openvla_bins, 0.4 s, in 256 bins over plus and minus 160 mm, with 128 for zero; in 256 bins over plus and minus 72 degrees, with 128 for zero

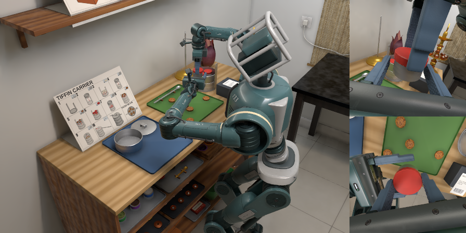R 122 -249 1699, 3 82 57, 18 -57 80, 52. L 125 -225 1722, 28 -56 78, 96 13 -25, 67. Base. Camera 1050, -3 -82 -57

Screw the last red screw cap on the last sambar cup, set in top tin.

128 128 128 128 128 128 99 128 128 128 128 128 128 134 128 128 128
